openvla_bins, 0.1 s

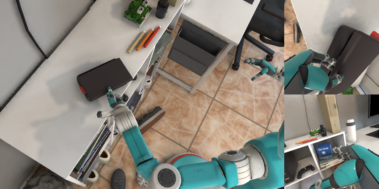R 418 -96 1013, -94 30 16, -25 -94 24, 63, tips 10 -8 81, 14 69 82, 3 70 83, -8 70 80, -19 69 68. L -114 -15 906, -32 -91 26, 14 -32 -94, 10, tips 10 -19 82, 16 -38 83, 4 -38 82, -7 -26 38, -14 -26 34. Camera 917, 13 -36 -92

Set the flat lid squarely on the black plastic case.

128 128 128 128 128 128 255 128 128 128 128 128 128 128 128 128 128 128 128 128 128 128 128 128 129 128 128 128 0 128 128 128 128 128 128 128 128 128 128 128 128 128 128 128
